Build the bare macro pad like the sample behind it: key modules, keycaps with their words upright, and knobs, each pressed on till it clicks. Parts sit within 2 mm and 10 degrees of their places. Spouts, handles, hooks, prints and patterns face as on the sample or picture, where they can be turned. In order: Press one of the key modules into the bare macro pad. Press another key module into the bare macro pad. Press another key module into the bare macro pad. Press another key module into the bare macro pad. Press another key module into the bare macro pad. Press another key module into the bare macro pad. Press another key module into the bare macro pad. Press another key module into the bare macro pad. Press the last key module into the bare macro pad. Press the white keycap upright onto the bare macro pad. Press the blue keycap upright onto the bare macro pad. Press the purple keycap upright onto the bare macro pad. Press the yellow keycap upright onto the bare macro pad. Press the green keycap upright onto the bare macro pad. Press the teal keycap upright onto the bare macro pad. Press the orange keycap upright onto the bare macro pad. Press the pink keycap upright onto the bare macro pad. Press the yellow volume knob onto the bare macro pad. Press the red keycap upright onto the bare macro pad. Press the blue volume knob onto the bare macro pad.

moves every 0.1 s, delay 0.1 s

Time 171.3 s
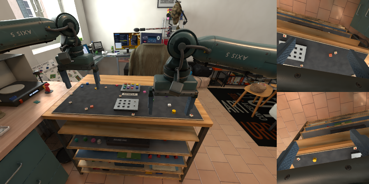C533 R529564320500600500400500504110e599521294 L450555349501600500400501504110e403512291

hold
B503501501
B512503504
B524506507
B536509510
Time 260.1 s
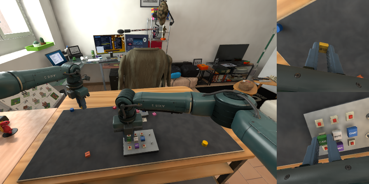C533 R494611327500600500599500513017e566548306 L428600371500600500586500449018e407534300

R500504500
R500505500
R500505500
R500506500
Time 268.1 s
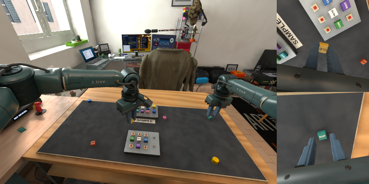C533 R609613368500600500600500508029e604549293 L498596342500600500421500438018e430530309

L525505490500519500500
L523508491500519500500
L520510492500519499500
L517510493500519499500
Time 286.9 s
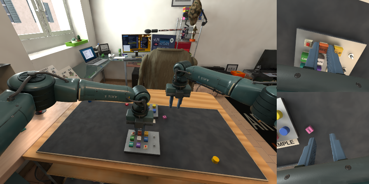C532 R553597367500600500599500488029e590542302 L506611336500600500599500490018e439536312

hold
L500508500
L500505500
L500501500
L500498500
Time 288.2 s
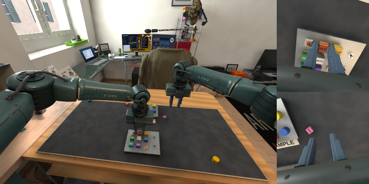C533 R553597367500600500599500488029e590542301 L506610336500600500599500490022e438536311

R499501500500499500500 L499484501
R494502501500496500500 L493473510
R488505502500492500500 L486467520
R481513502500488500500 L479473531
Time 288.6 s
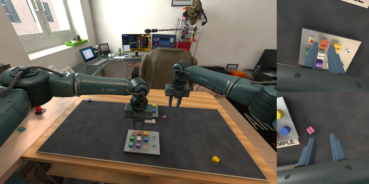C533 R550598367500600500600500494029e588542302 L503600340500600500599500489022e436531310

R478522502500484500500 L474484538500500500508
R483527502500482500500 L471494542
R489528501500482500500 L471499543
R495522501500487500500 L475502538
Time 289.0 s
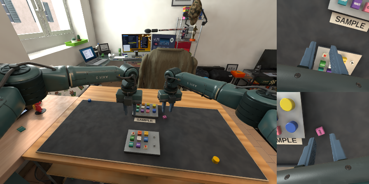C533 R544607368500600500599500516029e583546303 L493595355500600499599499489030e434531310

R498515500500491500500 L479502531
R500507500 L485502521
L491501514
L496500507
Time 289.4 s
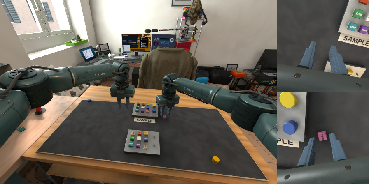C533 R543612368500600500596500527029e581549304 L485596367500600500599500489030e437534311

hold
hold
R499506500 L496500503
R499512499500499500500 L490500507
R499514499 L482501512
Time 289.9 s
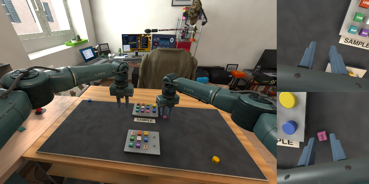C533 R542613368500600500596500527029e581549304 L484596368500600500599500489030e437534311

R499510500500500500470 L477500515
L477500515
R500502500 L479500514
L485500510
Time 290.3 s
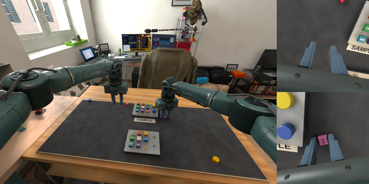C533 R542617368500600500596500528018e580552304 L475596375500600500599499490030e436536311

L490500507
hold
R501500500
R501495500 L500500500
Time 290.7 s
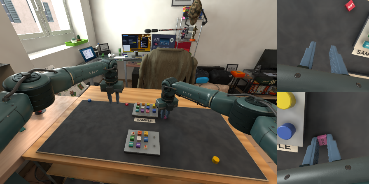C533 R542618368500600500596500527018e580552304 L471596377500600500599500489030e437536311

R500489499500499500500
R497481496500496500500
R494476492500492500500
R491475487500488500500
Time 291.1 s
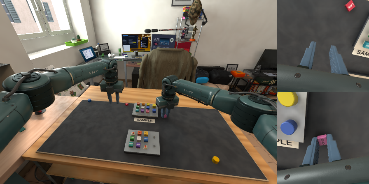C533 R542613367500600500595500530018e582550304 L471596377500600500599500489030e436536311

R489478481499484500500
R485481475499482501500
R482484471500482501500
R480487468500482500500
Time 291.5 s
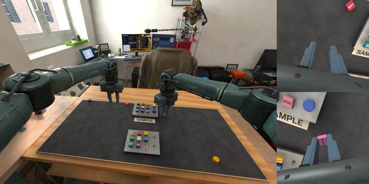C533 R537604359500600500587500550018e586545302 L471596377500600500599500489030e436536311

R479490467499482500500
R479493467499483500500
R479495467500483500500
R479498466500482500500
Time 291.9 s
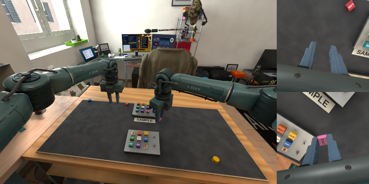C533 R528599345500600500571500571018e590543301 L471596377500600500599500489030e436536311

R479500466499482500500
R479503467499482500500
R480506468500482500500
R482509472500483500500
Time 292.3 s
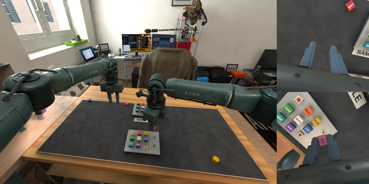C533 R519599331500600500550500587018e589543302 L471596377500600500599500489030e436536311

R485512476499483500500
R489513482499482500500
R492514488500483501500
R496512494500487501500
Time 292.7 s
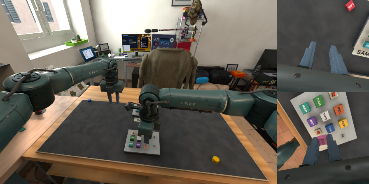C533 R512604320500600500522500597018e585546303 L471596377500600500599500489030e436536311

R499509497500491500500
R499504500500495500500
R499501500
R500500500e501496500
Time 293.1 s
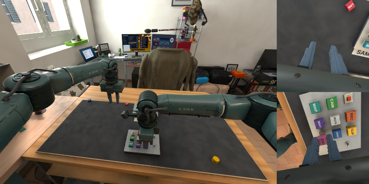C533 R511607319500600500511500599018e585547303 L471596377500600500599500489030e436536311

hold
hold
R501503501
R501506501
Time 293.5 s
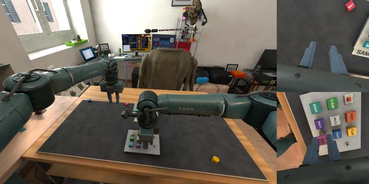C533 R512608319500600500511500599018e585546303 L471596377500600500599500489030e436536311

R500506500
R500505500
R500504500
R500504500
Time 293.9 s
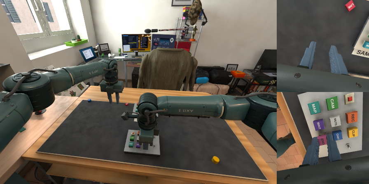C533 R512610319500600500511500599018e585548303 L471596377500600500599500489030e436536311

R500505500
R500506500
R500507500
R500509500
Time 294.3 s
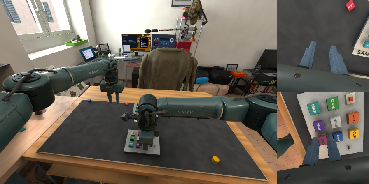C533 R512611319500600500511500599018e585548303 L471596377500600500599500489030e436536311

R500512500
R500514500
hold
hold
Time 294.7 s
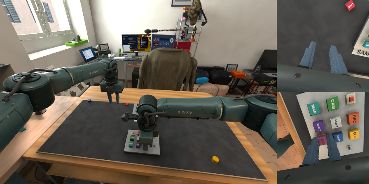C532 R511612320500600500511500599018e585549303 L471596378500600500599500489030e436536311

R500509500
R500505500
R500501500
R500498500
hold
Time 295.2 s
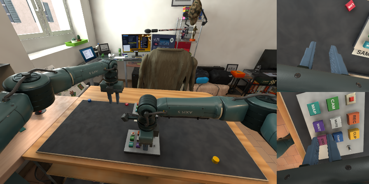C533 R512611319500600500511500599018e585548303 L471596377500600500599500489030e436536311

hold
R500499500500500500510
R500499500500500500503
R500500500
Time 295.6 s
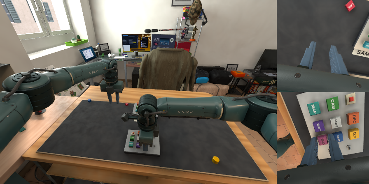C533 R512611319500600499511501599026e585548303 L471596377500600500599500489030e436536311

R500500501
R500494500
R500487500
R500480500
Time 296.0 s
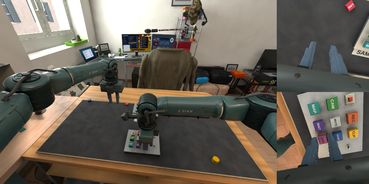C533 R512609319500600500511500599021e585548303 L471596377500600500599500489030e436536311

R500476500500500500509
R500479500
R500486500
hold
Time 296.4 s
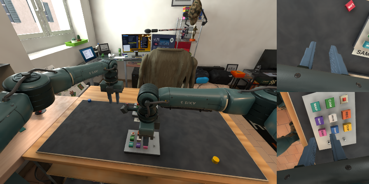C533 R512601319500600500511500599030e585543303 L471596377500600500599500489030e436536311

R500498500
hold
R500500500
B500501499
B500503492
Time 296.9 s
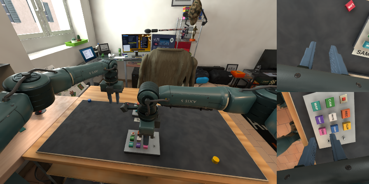C533 R512600319500600500511500599030e585543303 L471596377500600500599500489030e436536311

B499506479
B498511464
B498515451
B498519440
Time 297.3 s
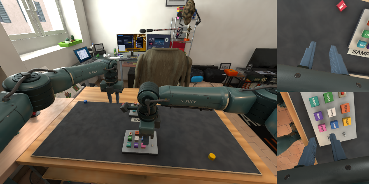C533 R512600319500600500511500599030e585543303 L471596377500600500599500489030e436536311

B497521432
B497522427
B497523426
B498522428
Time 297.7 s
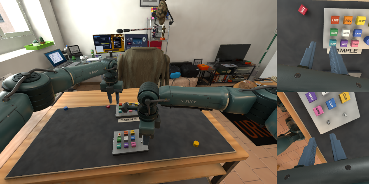C533 R512600319500600500511500599030e586543303 L471596377500600500599500489030e437536311

B498521433
B498518441
B498514452
B499510466
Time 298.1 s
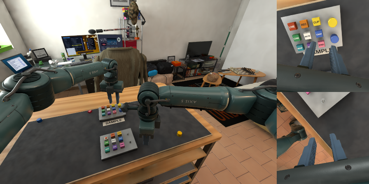C533 R512600319500600500511500599030e586543301 L471596377500600500599500489030e437536312

B499506481
hold
hold
hold
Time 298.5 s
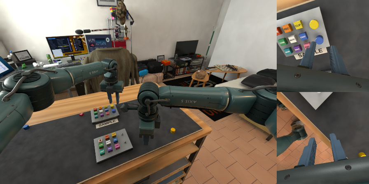C533 R512600319500600500511500599030e586543303 L471596377500600500599500490030e436536311

hold
hold
R505500503500498500504 L497500500500504500500
R512500508500495500500 L494500500500509500500
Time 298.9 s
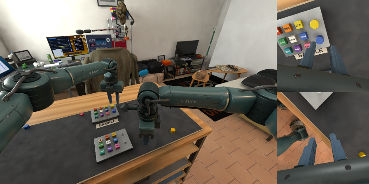C533 R512600319500600500511500599030e586543303 L471596377500600500599500489030e436536311

R521499514500492500500 L490500499500514500500
R529498519500490500500 L487499499500517500500
R535498524500489500500 L483499499500519500500
R539499527500488500500 L479499499500520500500
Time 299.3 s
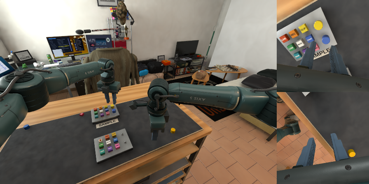C533 R522599326500600500498500600034e592542301 L466596377500600500595500468030e433536310

R542501528500488500500 L474499499500519500500
R541505527500488500500 L472498498500519500500
R538512525500489500500 L471499498499519500500
R533519522500489499500 L470499498499520500500
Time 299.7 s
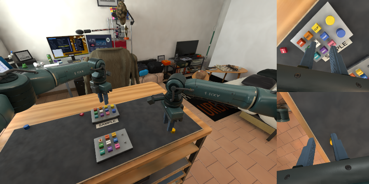C533 R541601339499600500479500598034e603543295 L454596376500600500580500439030e423536308

R524524516500488499500 L469500499500519500500
R513524509501489500500 L470501499500519500500
R506520504501491500500 L471502498500519500500
R503514502500494500500 L471503498500520500500
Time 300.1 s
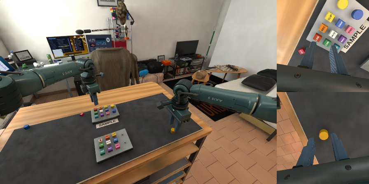C533 R548610343500600500465500594034e604547293 L442596376500600500562500421030e418536306

R500507500 L471505498500520500500
L471508498500519500500
L473511498500519500500
L475513499500519500500
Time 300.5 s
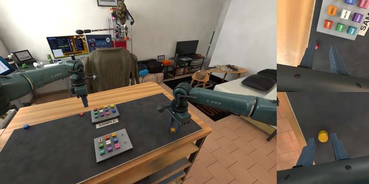C533 R548613343500600500462500592034e604548293 L430598375500600500537500407030e411538303

L479516499499520500500
L484517499500520500500
L490517499500519500500
L493516500500519500500
